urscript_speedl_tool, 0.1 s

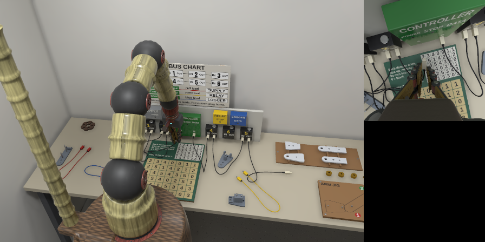R -89 1180 1307, 7 99 16, 92 0 -38, 12. Base. Camera 1264, -3 63 77, 100 5 0

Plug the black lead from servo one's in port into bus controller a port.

speedl(in_tool([0.092, 0.006, 0.038, 0.16, 0.02, -0.57]), a=5)
rq_move(255)
set_base([0.000, 0.000, 0.00])
